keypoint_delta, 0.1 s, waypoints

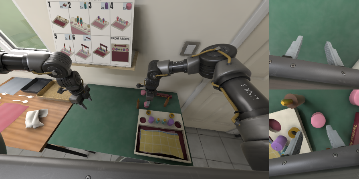R 103 568 386, -1 100 0, 16 1 99, 59. L -302 489 312, 0 100 0, 15 0 99, 55. Base. Head 3 49. Camera 1440, 0 75 66, 100 0 0

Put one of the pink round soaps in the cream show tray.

R503507506492500503492499503 L500500500 B500500500 E502497
